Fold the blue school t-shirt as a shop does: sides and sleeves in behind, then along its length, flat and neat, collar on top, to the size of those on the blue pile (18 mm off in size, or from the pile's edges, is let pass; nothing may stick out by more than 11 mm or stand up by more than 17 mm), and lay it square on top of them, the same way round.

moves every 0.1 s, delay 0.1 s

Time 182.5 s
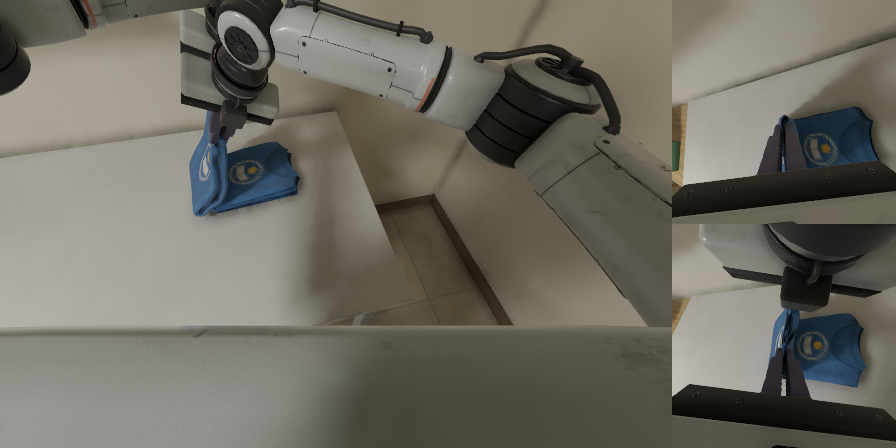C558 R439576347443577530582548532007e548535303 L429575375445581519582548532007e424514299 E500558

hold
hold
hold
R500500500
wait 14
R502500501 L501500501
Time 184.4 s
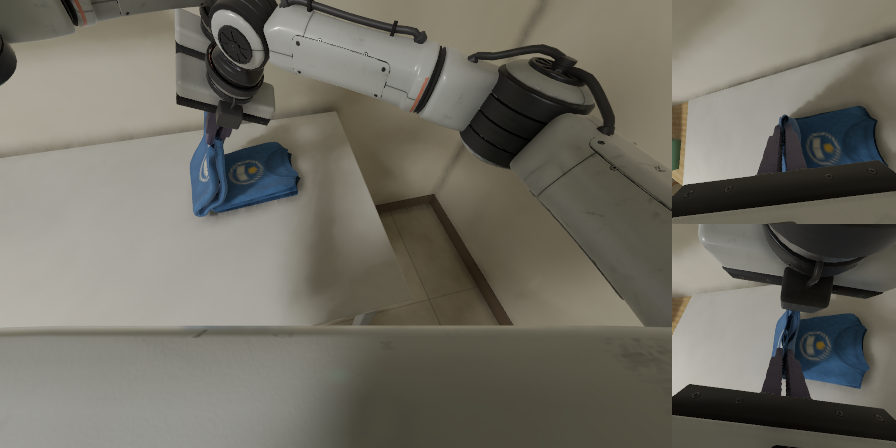C558 R438576346443577529581548532007e547535303 L428575374445581518581548532007e424513299 E500558

R504500501 L503500501
R505500501 L505500502
R505500502 L505499502
R505500502 L506499502
R506500502 L506500502
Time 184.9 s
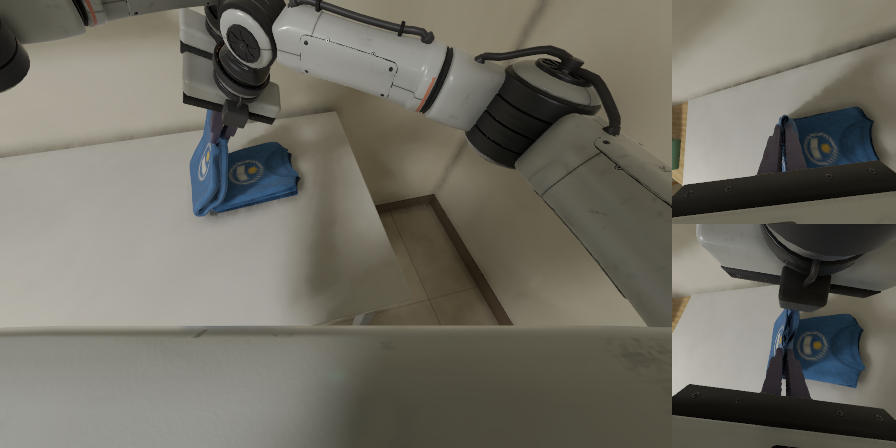C558 R441576347443577529581548532007e550535303 L430575375445581518581548532007e427514300 E500558

R506499502 L506500502
R505499502 L505499502
R504500502 L504499502
R504500502 L504500502
hold
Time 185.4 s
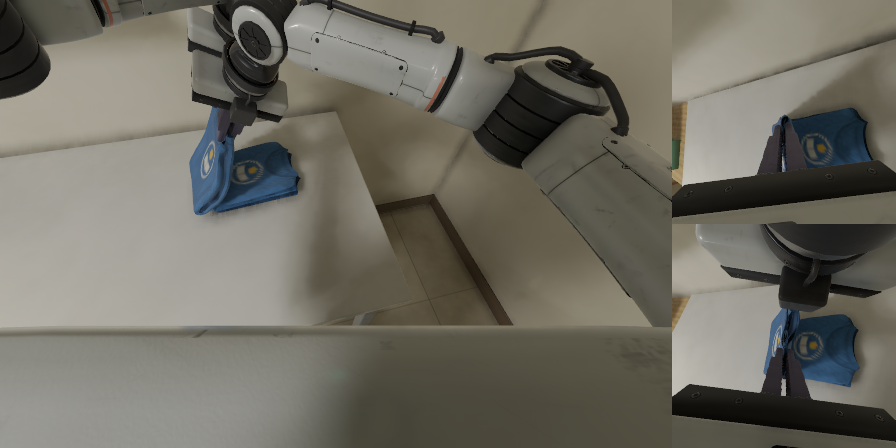C558 R444576349443577529581548532007e552536304 L433575376445581518581548532007e430515301 E500558

R501500500
hold
hold
R501500501 L501500501
R503500501 L503500501
R504500501 L504500501
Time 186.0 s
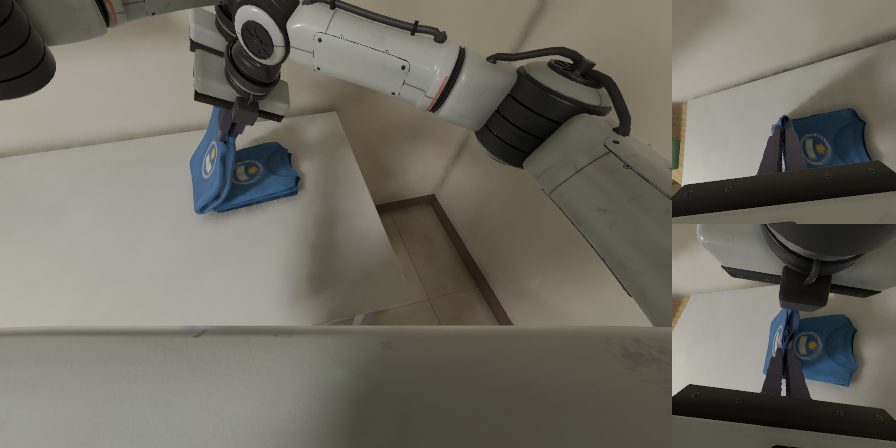C558 R444576349443577529581548532007e552536304 L433575377445581518581548532007e431515301 E500558

R505499501 L505499502
R505499502500500499500 L505499502
R505500502 L505500502500500499500
R504500502 L505500502
R504500502 L504500502
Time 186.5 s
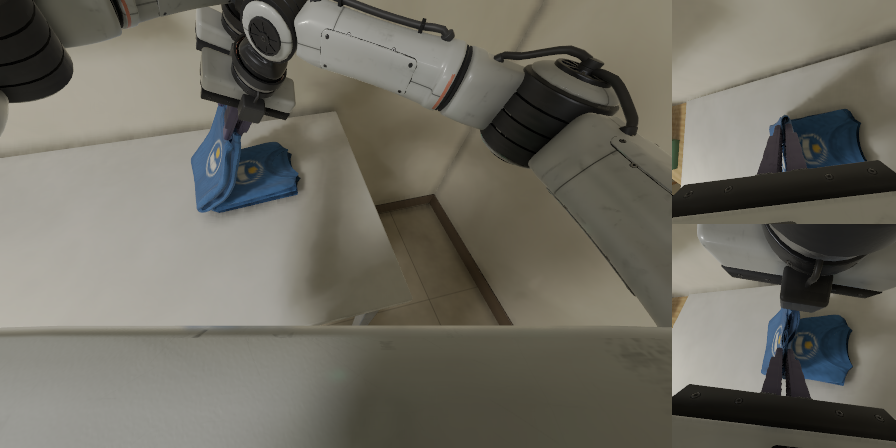C558 R446576350444577529582548532007e554536304 L436575377445582518582548532007e433516301 E500558

R504499502 L504500501
R504499501501500499500 L503499501501500500500
hold
R500500500500500500500
hold
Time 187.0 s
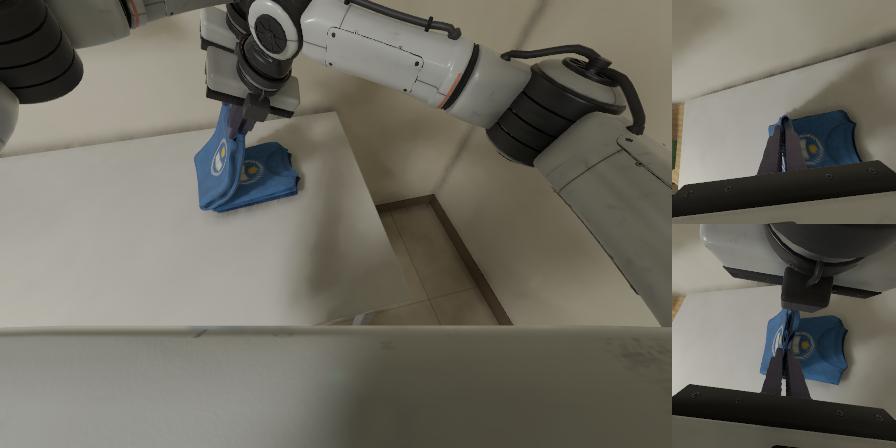C558 R448575350444577530582547533007e555535304 L438574378446582519582547533007e435516302 E500558

R500500500
hold
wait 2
R502503501 L503503501
R505507502 L505507502
R507509502 L507509502
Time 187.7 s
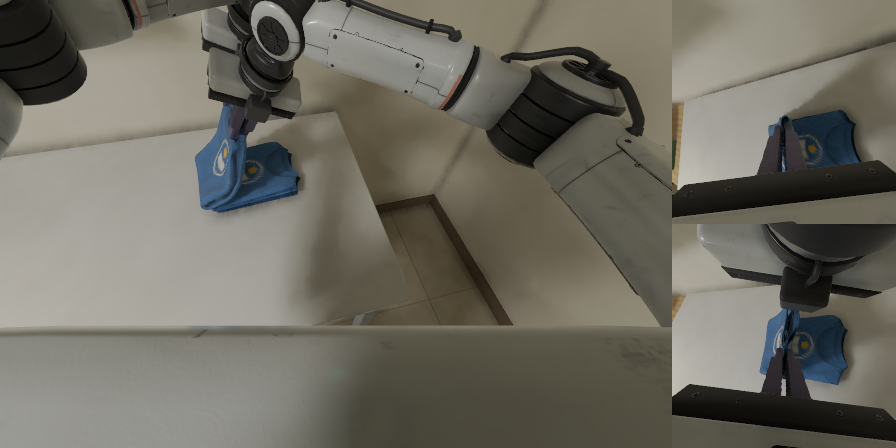C558 R449577351444577530582547533007e556536304 L439576379446582519582547533007e436517302 E500558

R507510502 L507510502
R507511502 L507511503
R508511503 L508511503500500499500
R508512503500500499500 L508512503
R508513503 L509513503
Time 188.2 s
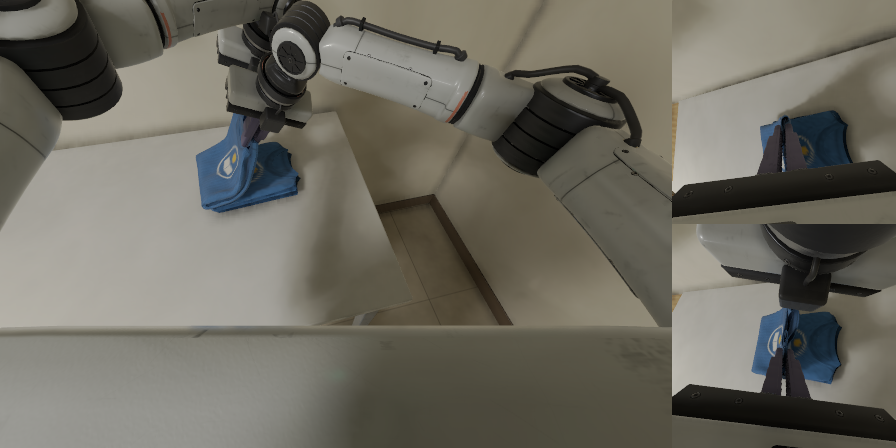C558 R454583352445578530582546533007e560540304 L443582380446582519582546533007e441521303 E500558

R509513504501500499500 L509513503501500499500
R509513503e507503500 L509514503
R508514503500500499500 L508513503501500499500
R509514504501500498500 L508514504501500498500
R509514503501500497500 L509514504501500497500
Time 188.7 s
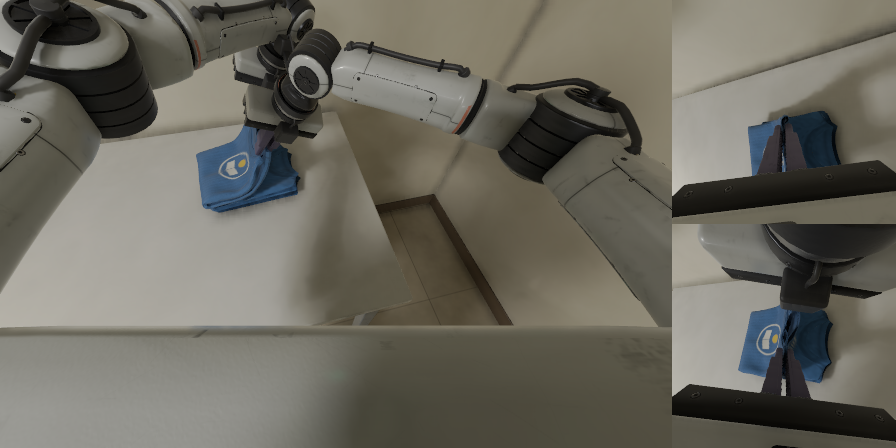C558 R458591354446579531584544533007e563543304 L448589382448583520583544534007e446526303 E500558

R508513503501500497500 L508514503501500497500
R508514504501500498500 L508513503501501498500
R508514503501500498500 L508513503501501498500
R508514502 L508514503
R508514503 L507514503
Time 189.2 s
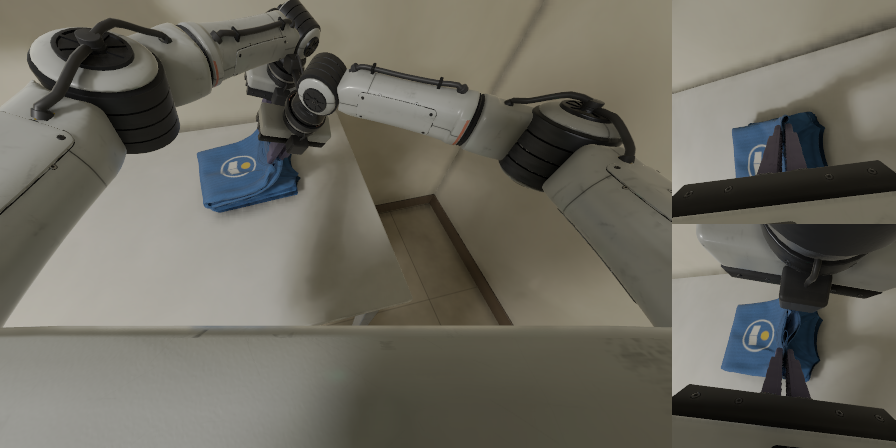C558 R463598356450580532585540534007e565546303 L452597384452585521585540534007e450531303 E500558

R508514503 L508514503
R507514502 L507513503
R505512502 L506513502
R505511502 L504511501e524514494
R504510501500500499500 L503510501e517510494
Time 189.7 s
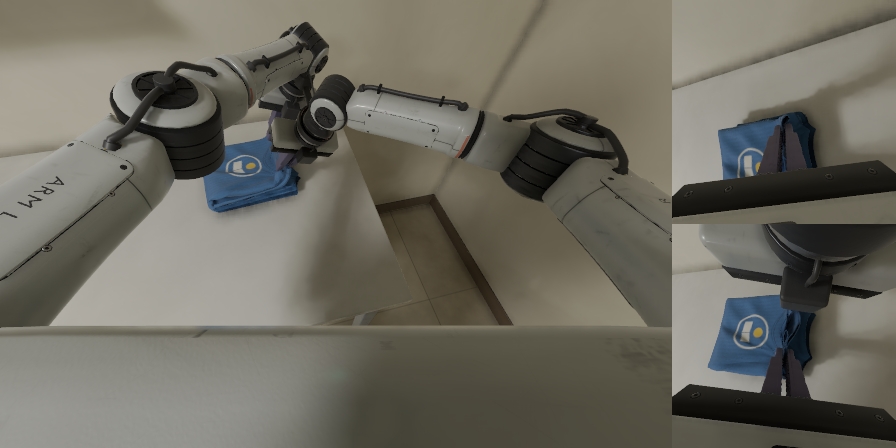C558 R466606357449580532585540534007e568550302 L456605385452585521585540534007e462539301 E500558

R503509500 L502508500501500499500e506506499
L501504500
R501503500
Le505501499
Le511502497
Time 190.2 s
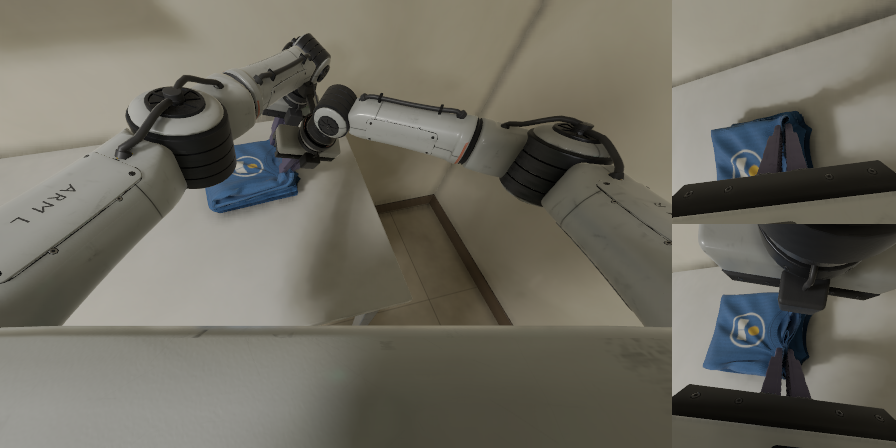C558 R467608357450580532585540534007e568551302 L456607385453585522586539534007e460540301 E500558

Le517504494
Le517504494
Le517504494
Le516503495
Le516503495
Le516503495
Le516504495
Le517504495
R499501499 L499500500e519504494
R498501499 L497499500499500501500e519504494
R497500499500500500500 L496499500e513503496
R497500499 L497499499e494500503
R496500499499500500500 L496498500500499501500e489496503
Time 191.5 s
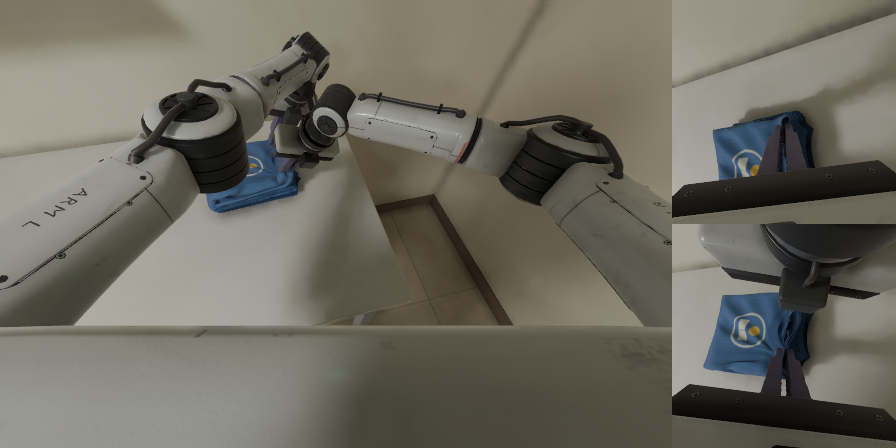C558 R466607357449580533585540534007e567551302 L455607385452585521585540533007e462541300 E500558

R496500498 L497499500e493497501
Le497499500
hold
L499500500
hold
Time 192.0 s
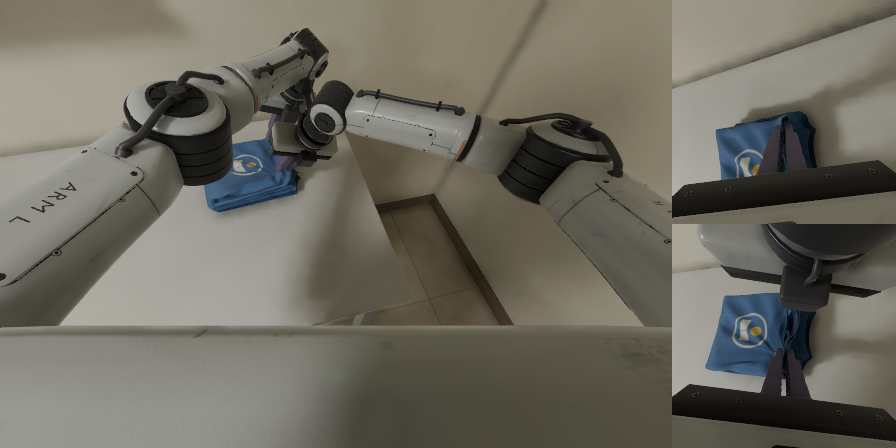C558 R465606357449580532585540534007e567550302 L454605385451585521585540534007e461539301 E500558

hold
hold
R499500500
L500501500
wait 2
R501501501500500500506 L501501501500500500506
R503501501500500499515 L503501501501500499515
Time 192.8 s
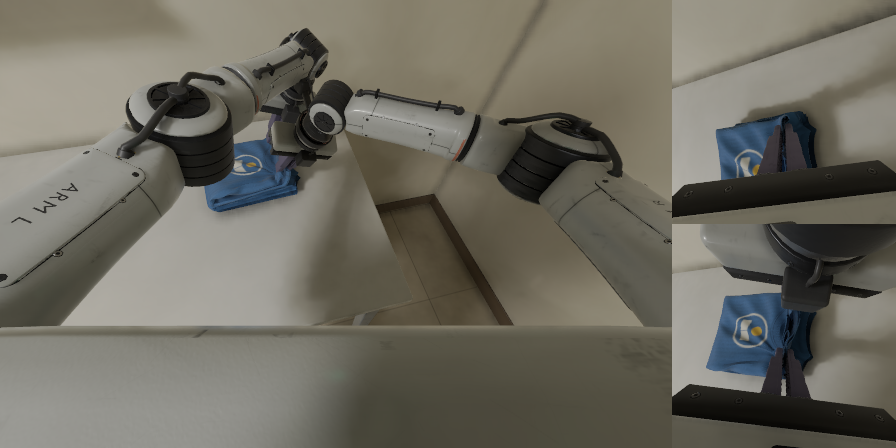C558 R465606357449580532585540534007e567550302 L454605385451585520585540534007e461539301 E500558

R505501502501500498500 L505501502501500498500
R505501503501500497518 L504500503501500497525
R506500503502500496500 L506500503502500496500
R506499502503500495510 L506499503502500494510
R506499502502500493500 L505499502502500493500
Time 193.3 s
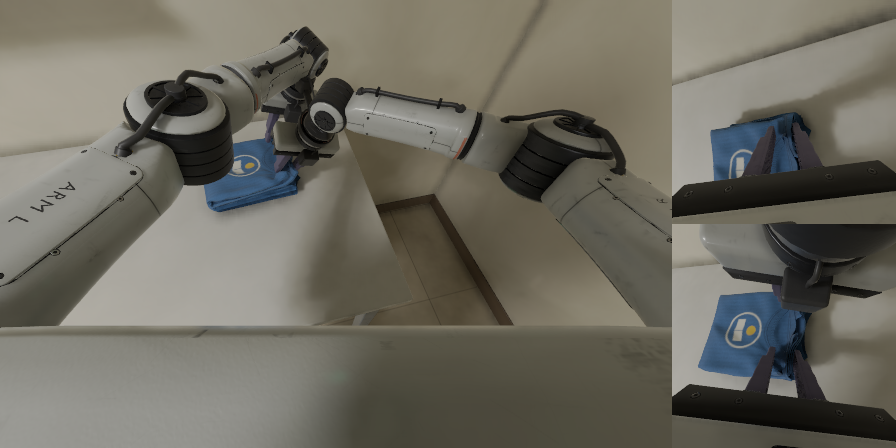C558 R468606358454582534587535535041e567548303 L457606386456587523587535535041e456538302 E500558

R506499503502500492508 L506498502503500493508
R506498503503500493500 L506498502503500493500
R505498502503500493500 L505498502503500492500
R503498501502500495500 L503498501502500494500
R501498500501500497500 L500498500501500497500
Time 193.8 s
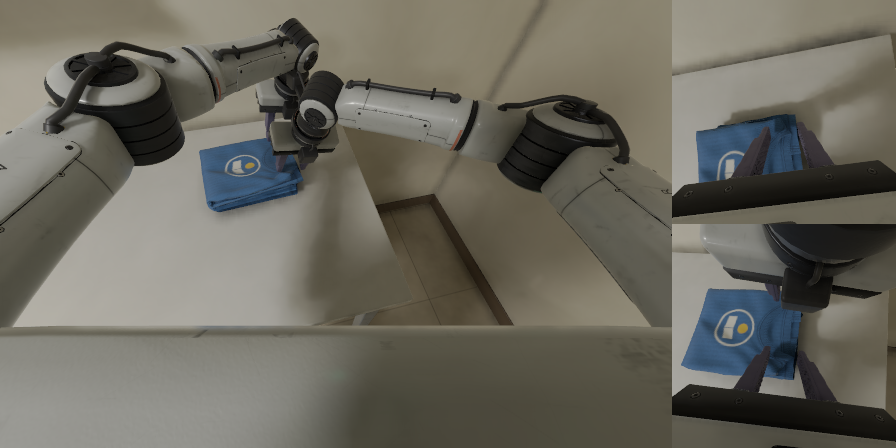C558 R471605359465585538591521536050e563544303 L460604387468591528591521537050e444534304 E500558

hold
hold
hold
R500496500500500499503 L501497500500500499503
R500491499499500497505 L500492500500500498506
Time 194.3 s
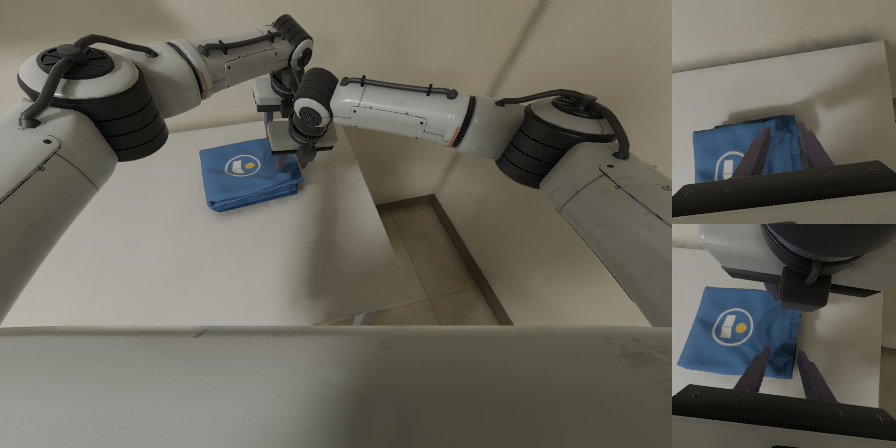C558 R471605359467586539591519536050e563544304 L460604387470591528591519537050e442533304 E500558

R500488499498499496500 L499488500500500497500
R500488499498499496509 L498487500500500497509
R499487498498500496500 L497487501500500497500
R499486497497500496503 L496488500500500496504
R498487497497499496500 L494489501500500496500
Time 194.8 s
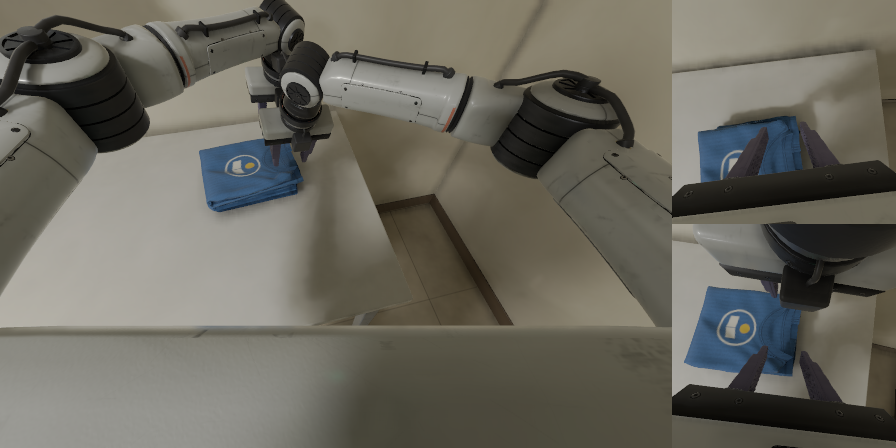C558 R471598358473589535592514536063e557538304 L459597387475592529592514537063e437529304 E500558

R497489497498499496503 L493491501500500497500
R498491497499500496500 L494493501500500498500
R498492497499500497500 L495494501500500498500
R499496499499500498500 L497497501
L499499500500500500503
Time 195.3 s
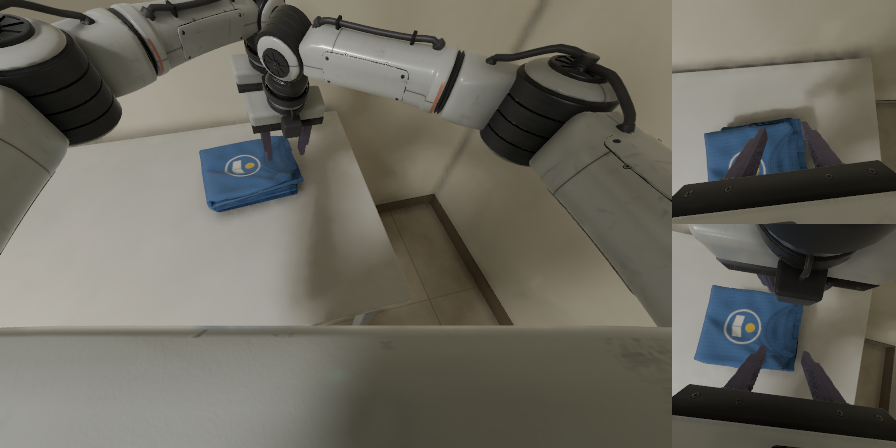C558 R470593357478592532592509537065e553535304 L456593388479594529593509537063e433528303 E500558

R500500500 L500500500500500500500
hold
hold
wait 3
R501501501
hold
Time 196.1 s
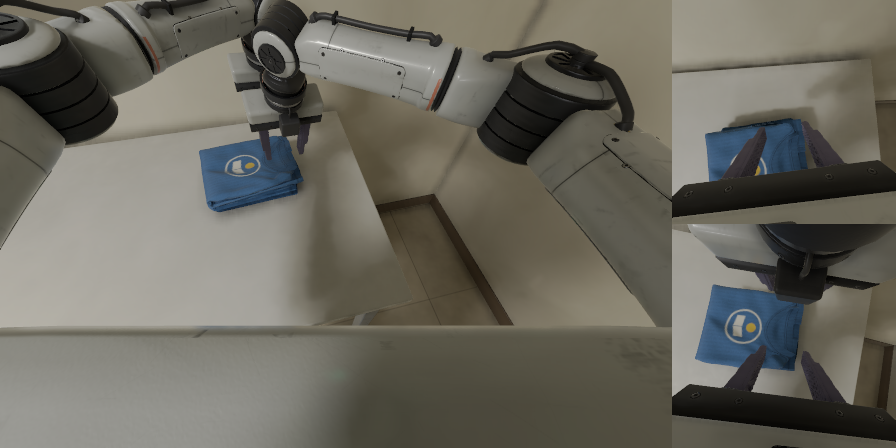C558 R470593357479592532593509537065e552534304 L456593388480594529593509537066e432528303 E500558

hold
hold
R499502498 L499503500
R497504497 L498505501
R497507496499500500500e498499500 L496507501
R497508495 L496508501e500501501
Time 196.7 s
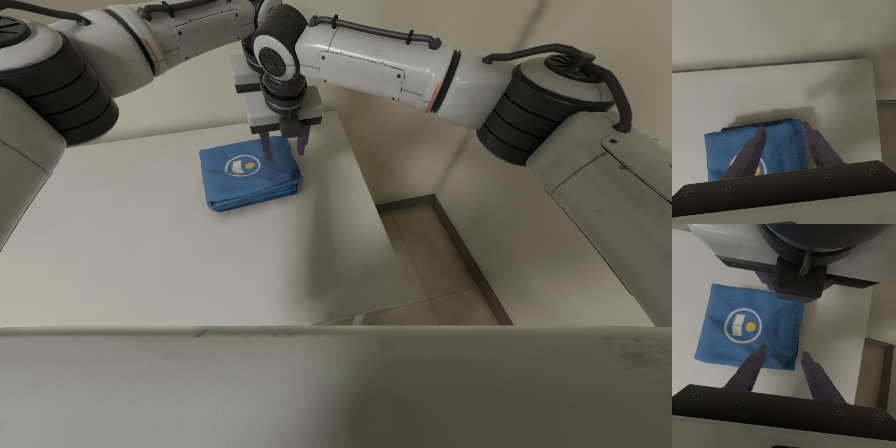C558 R469594356479592532593509537065e552535304 L456594388480594529593509537066e432528303 E500558

R497508495 L497509501499500501500
R497510495499500500500 L497509501
R497512496 L497512501
R497512497499500501503 L497512501
R498512497 L498512501500500501500
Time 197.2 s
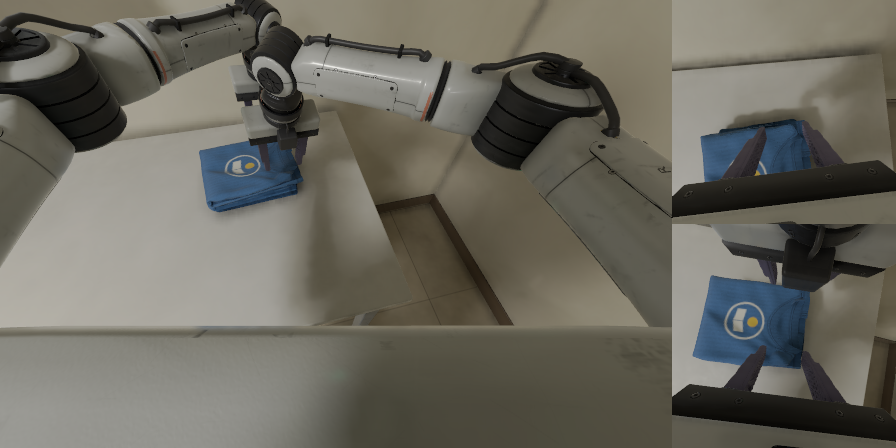C558 R468600354479593530593509537065e551537304 L454600388479594528592510537066e433531303 E500558

R499513497499499500500 L498512501
R499512497 L499512500
R499511499499500500500 L499512500500500500503
R499510499 L499511500
R500509500 L500508501500500501500
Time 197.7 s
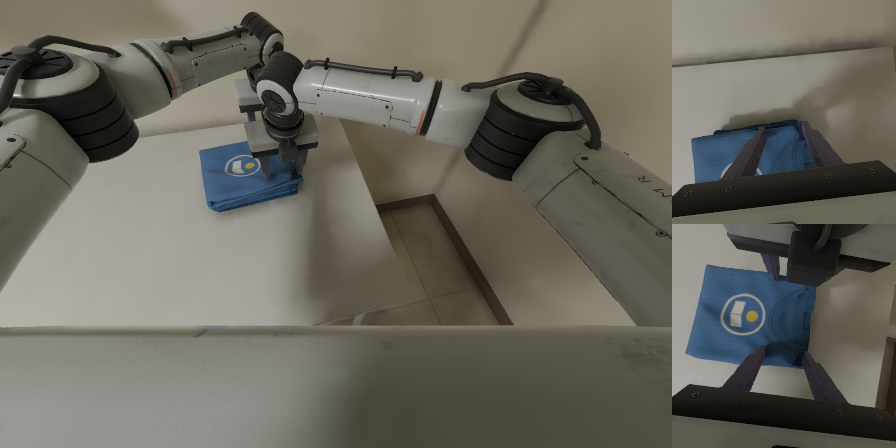C558 R467607352478593528592510537068e550541303 L453607389478594528592511537066e434535303 E500558

R500505500 L500504501
L500502500500500500497
hold
L500500500500500500490
L500500500500500500505
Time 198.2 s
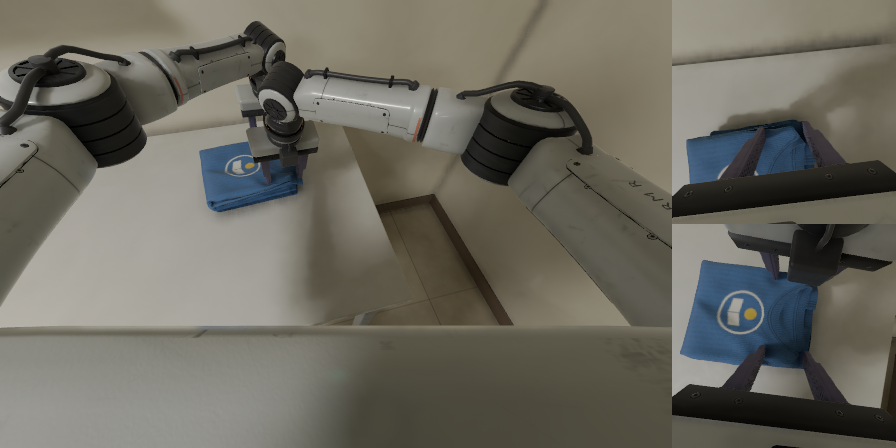C558 R467608352478593528592511537068e550542303 L453608389478593528592511537059e435535303 E500558

L500501500500500500509
hold
hold
hold
hold
hold
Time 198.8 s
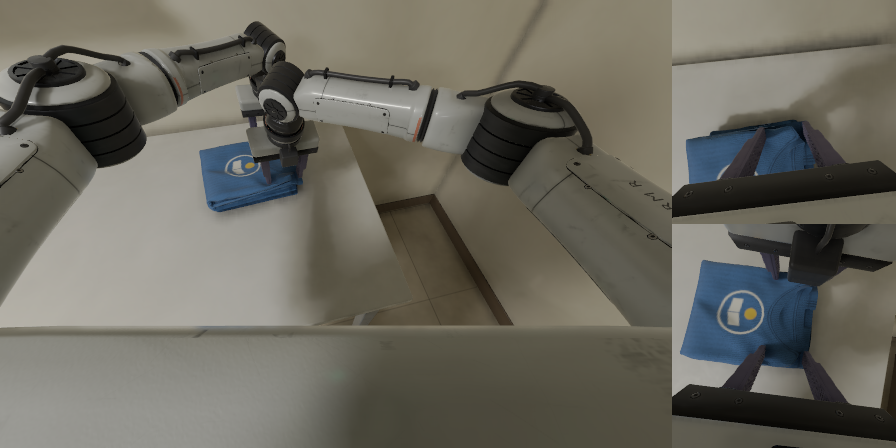C558 R467608352478593528592511537068e550542303 L453608389478593528592511537068e435535303 E500558

R500500500500500500506 L500500499500500501497
R500500500500500500511 L500500500499500501510
R501500501 L501500501500500500508
R502500501500500499517 L503500501501500498515
R503500501 L503500501
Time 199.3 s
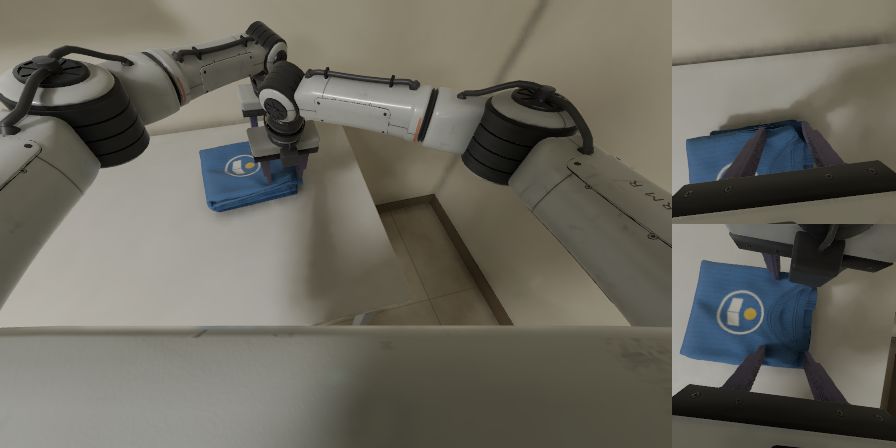C558 R467608352479594528592510537082e551541303 L453608389478593528592511537078e435535303 E500558

R503500501 L504500501500500499500
R503500502 L505500502
R502500501500500501500 L504501502499500501500
R502502501498500504500 L502503501498500505500
R501503501497500507500 L501503500498500507500
